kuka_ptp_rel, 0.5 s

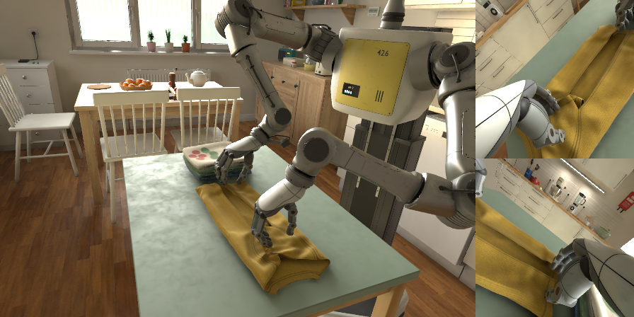R joints 102 28 -127 118 -147 75 -33, 556 -125 34, 23 -3 -97, 96 -17 24, 40, tips 14 23 134, 25 79 135, 7 79 135, -11 80 131. L joints 38 34 -40 108 41 -88 29, 620 153 37, -21 11 -97, -87 44 24, 39, tips 14 -23 134, 25 -79 135, 7 -78 136, -11 -79 131. Torso joints 695. Camera 1066 560 489, -56 -72 -41, -80 59 5

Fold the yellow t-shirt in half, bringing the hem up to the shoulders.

R: GRIP(39.7)
L: PTP_REL {A1 2.68, A2 -2.00, A3 -0.64, A4 -4.94, A5 0.22, A6 1.23, A7 -1.15}
L: GRIP(39.6)
